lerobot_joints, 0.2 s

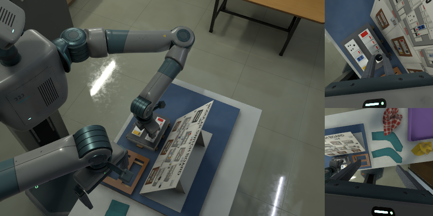R joints 124 21 -99 85 -59 97 -117, 595 -78 1279, 0 0 -100, 0 -100 0, 128. L joints 85 54 -105 135 -108 89 -17, 430 291 899, 3 17 -98, 99 -17 0, 24. Torso joints 743. Base. Camera 892 -219 2133, -35 44 -83, 76 65 3
{"right_j1.pos": 124.0, "right_j2.pos": 21.0, "right_j3.pos": -98.9, "right_j4.pos": 84.8, "right_j5.pos": -59.0, "right_j6.pos": 96.7, "right_j7.pos": -116.8, "right_grip.pos": 100, "left_j1.pos": 85.3, "left_j2.pos": 54.1, "left_j3.pos": -104.6, "left_j4.pos": 135.0, "left_j5.pos": -108.2, "left_j6.pos": 88.7, "left_j7.pos": -16.7, "left_grip.pos": 19, "t1.pos": 743.0, "forward.pos": 0.0, "left.pos": 0.0, "turn_left.pos": 0.0}

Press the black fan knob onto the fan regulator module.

{"right_j1.pos": 124.0, "right_j2.pos": 21.0, "right_j3.pos": -98.9, "right_j4.pos": 84.8, "right_j5.pos": -59.0, "right_j6.pos": 96.7, "right_j7.pos": -116.8, "right_grip.pos": 100, "left_j1.pos": 84.8, "left_j2.pos": 54.0, "left_j3.pos": -104.9, "left_j4.pos": 134.7, "left_j5.pos": -108.8, "left_j6.pos": 88.4, "left_j7.pos": -16.7, "left_grip.pos": 10, "t1.pos": 743.0, "forward.pos": 0.1, "left.pos": -0.1, "turn_left.pos": 0.0}
